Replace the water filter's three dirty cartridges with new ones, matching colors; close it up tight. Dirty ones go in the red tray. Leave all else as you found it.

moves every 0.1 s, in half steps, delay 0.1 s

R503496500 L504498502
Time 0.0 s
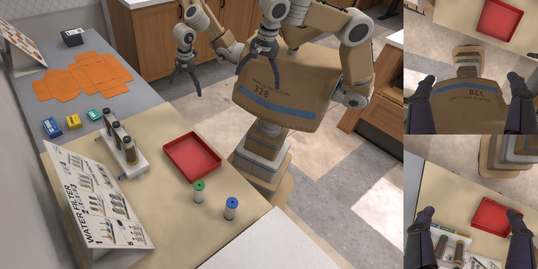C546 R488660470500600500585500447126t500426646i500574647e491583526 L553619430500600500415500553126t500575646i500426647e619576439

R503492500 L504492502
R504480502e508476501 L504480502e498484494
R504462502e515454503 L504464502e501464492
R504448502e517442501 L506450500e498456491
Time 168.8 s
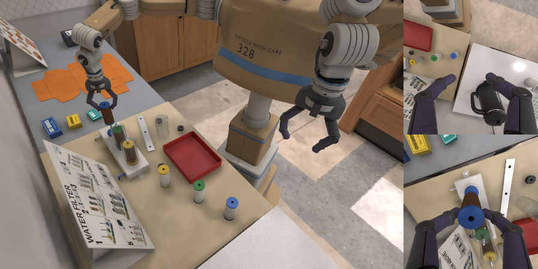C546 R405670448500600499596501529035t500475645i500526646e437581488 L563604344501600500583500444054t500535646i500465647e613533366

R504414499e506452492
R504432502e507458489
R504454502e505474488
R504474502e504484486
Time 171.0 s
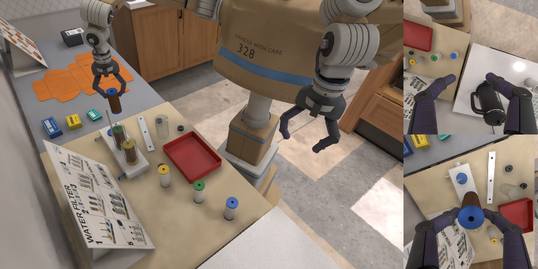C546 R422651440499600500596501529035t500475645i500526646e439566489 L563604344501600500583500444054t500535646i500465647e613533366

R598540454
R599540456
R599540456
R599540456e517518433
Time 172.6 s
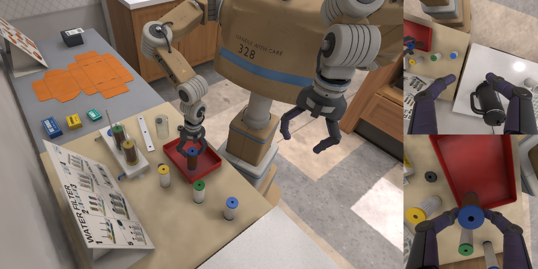C546 R499689401500600500596500529035t500475645i500526646e468591437 L563604344500600500583500444054t500535646i500465647e613533366

R500538503
R498520504t500516495i500476492
R500508503t500505499i500491498
Rt500499500i500501500
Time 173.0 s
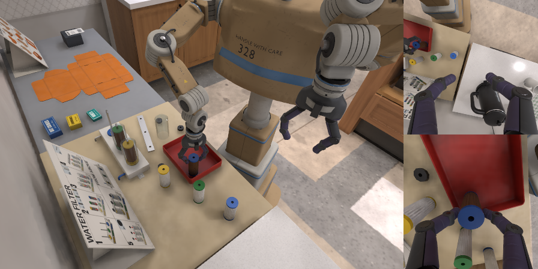C546 R500697401500600500596500529035t500474645i500526646e471597436 L563604344500600500583500444054t500535646i500465647e613533366

Rt500497500i500503500
Rt500496500i500505500
R500498503t500492500i500508500
Ri500506500
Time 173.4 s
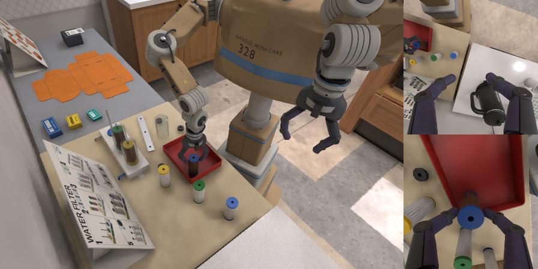C546 R500697401500600500596500529046t500469646i500531646e471598436 L563604344500600500583500444054t500535646i500465647e613533366

Rt500496500
hold
R498496504
R497498505
hold
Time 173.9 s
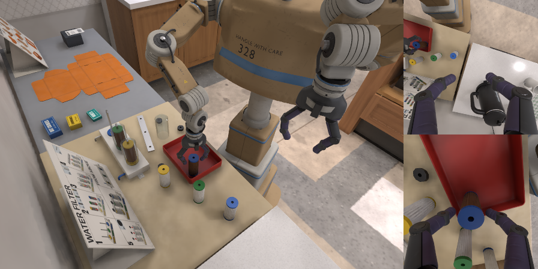C546 R500697401500600500596500529053t500465646i500535646e471598436 L563604344500600500583500444054t500535646i500465647e613533366

hold
hold
R501480502
R503462497499500498500
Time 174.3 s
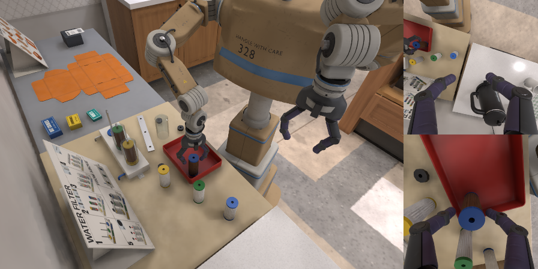C546 R499697401500600500596500529053t500465646i500535646e471598436 L563604344500600500583500444054t500535646i500465647e613533366

R512446487492498496500
R525438471484496493500
R539454454474494488500
R549482443467492486500
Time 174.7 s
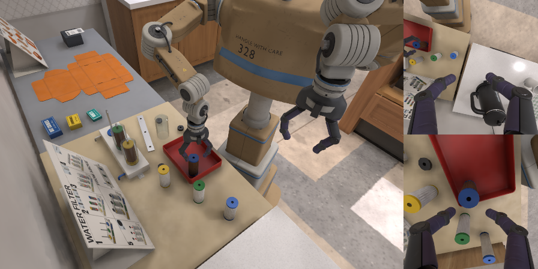C546 R505685394505599488595499532053t500465646i500535646e468591437 L563604344500600500583500444054t500535646i500465647e613533366

R552498438464492486500
R554504436464492486500
R554504436463492484500e504534505
R554506436463492484500e505538506
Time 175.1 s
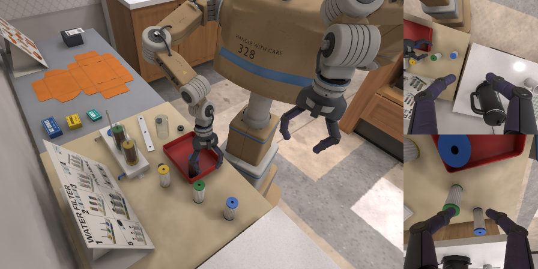C546 R515686381515593467593498537053t500465646i500535646e468596438 L563604344500600500583500444054t500535646i500465647e613533366

R554506436463492484500e508542506
R551506439463494484500e514550507
R546506446464494486500e515550508
R539506454470494489500e519542504
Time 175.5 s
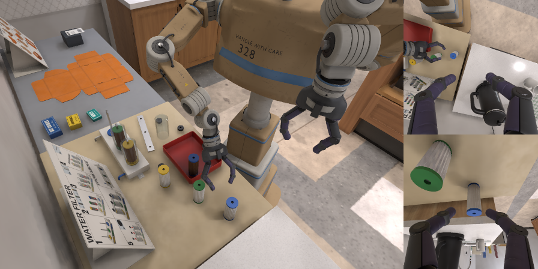C546 R526687366527579445590499543053t500465646i500535646e470604438 L563604344500600500583500444054t500535646i500465647e613533366

R525508471481496493500
R511510488489498496500
R504506499
hold
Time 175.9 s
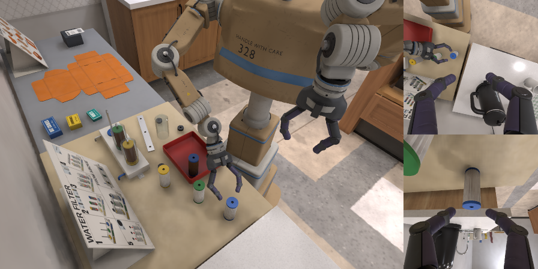C546 R531689360532571437589500545053t500465646i500535646e474610439 L563604344500600500583500444054t500535646i500465647e613533366

hold
hold
R503510497
R506522492
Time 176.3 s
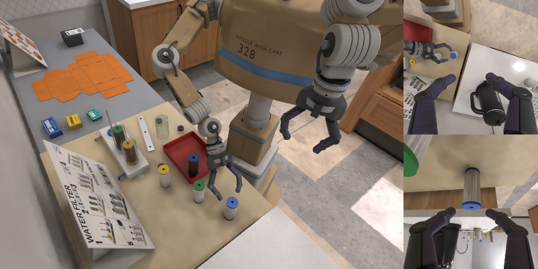C546 R531689360532571437589500545053t500465646i500535646e474611439 L563604344500600500583500444054t500535646i500465647e613533366

R510530487
R513536484t500505501i500495501
R511528488t500511501i500489501
R506518492t500512500i500488500
